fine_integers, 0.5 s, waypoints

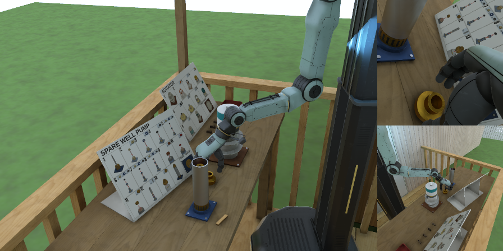R 511 207 55, 0 0 -100, 92 38 0, 73, tips 20 10 148, 31 102 150, 8 103 150, -13 48 79. Base. Camera 474 1443 994, 8 -86 -50, -100 -7 -4
51143,20730,5487,17462,26112,-52,7346,1963,985,14844,3086,10230,14971,823,10252,14969,-1340,4803,7941,0,0,0

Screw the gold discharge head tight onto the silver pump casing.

51310,20680,2401,17463,26103,-32,7330,1980,984,14842,3130,10212,14992,820,10274,14987,-1341,4803,7882,17,0,5
